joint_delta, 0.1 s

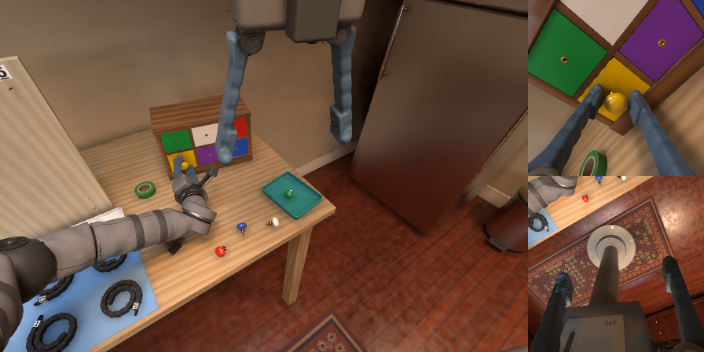R joints 127 33 -81 114 -94 127 -139, 327 -94 1255, 0 0 -100, 5 -100 0, 124. L joints 64 16 -102 73 3 -84 -102, 762 98 870, 98 15 -13, -3 -52 -85, 34. Camera 100 -18 1430, 70 -16 -70, -22 -98 0

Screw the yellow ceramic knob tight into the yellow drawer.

L443509596504431532760500
